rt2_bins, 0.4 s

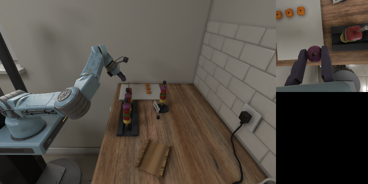R 583 180 164, 61 7 -79, 11 -99 0, 29. Camera 668 -561 503, 0 87 -50, 100 0 1

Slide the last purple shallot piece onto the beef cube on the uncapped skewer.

0 129 75 154 127 128 110 174
